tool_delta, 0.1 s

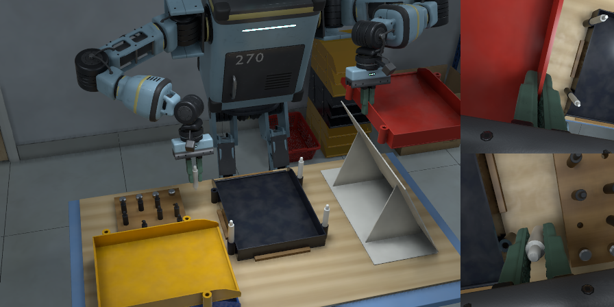R -101 1106 1341, 6 97 -25, -97 -1 -26, 15. L 377 902 1389, 6 97 -25, -97 0 -23, 3. Base. Camera 1240, 0 60 80, 100 0 0

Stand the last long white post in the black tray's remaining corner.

R481456506501500498485 L500500499501500500498 B500500500
